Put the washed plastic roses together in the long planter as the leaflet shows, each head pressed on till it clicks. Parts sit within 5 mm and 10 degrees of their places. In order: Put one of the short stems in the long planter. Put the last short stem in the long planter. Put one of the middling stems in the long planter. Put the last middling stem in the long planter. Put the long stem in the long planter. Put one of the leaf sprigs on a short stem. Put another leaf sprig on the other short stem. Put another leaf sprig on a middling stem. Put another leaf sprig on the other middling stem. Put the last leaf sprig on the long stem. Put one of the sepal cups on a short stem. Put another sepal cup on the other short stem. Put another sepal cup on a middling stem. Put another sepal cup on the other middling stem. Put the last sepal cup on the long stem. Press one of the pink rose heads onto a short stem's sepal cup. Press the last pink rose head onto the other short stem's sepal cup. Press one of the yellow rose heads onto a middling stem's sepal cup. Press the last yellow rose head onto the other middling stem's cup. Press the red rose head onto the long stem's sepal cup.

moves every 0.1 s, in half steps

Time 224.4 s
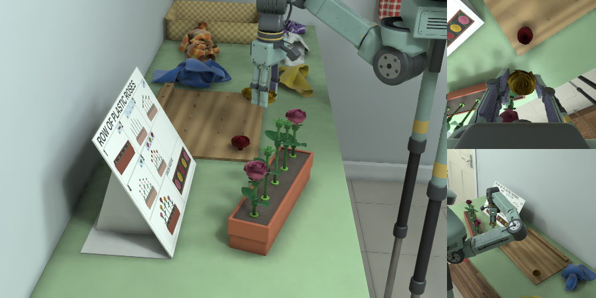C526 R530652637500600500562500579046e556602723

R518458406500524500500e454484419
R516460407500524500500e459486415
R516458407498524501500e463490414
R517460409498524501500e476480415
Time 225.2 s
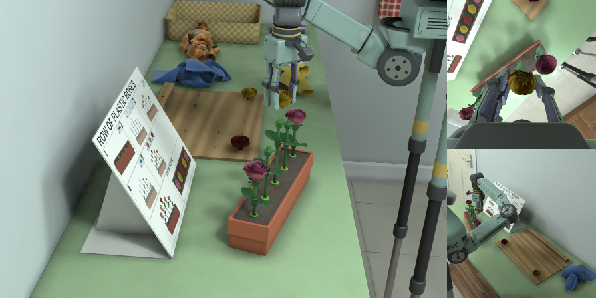C526 R536639602500600500583500555045e542598690

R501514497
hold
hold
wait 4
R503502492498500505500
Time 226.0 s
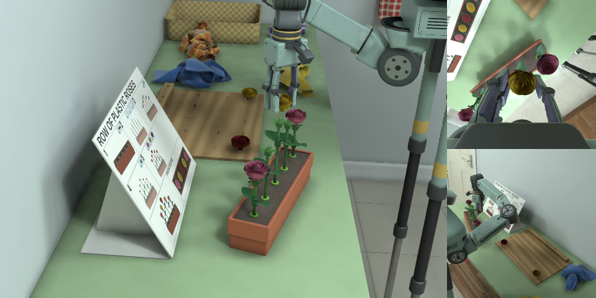C526 R536640602500600500584500555045e542600690

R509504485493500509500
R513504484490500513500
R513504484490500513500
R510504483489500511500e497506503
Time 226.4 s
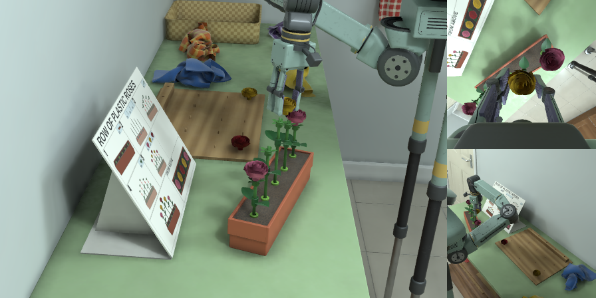C526 R539641599491599494583511554045e542599691

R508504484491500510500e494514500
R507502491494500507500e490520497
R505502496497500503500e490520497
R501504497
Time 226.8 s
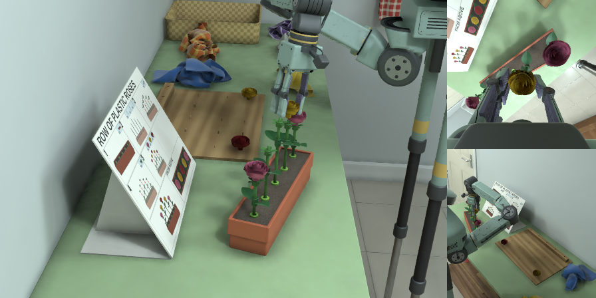C526 R540642597486598489582518554045e540602691

R501506497
R500506500
R500506500
R500506500
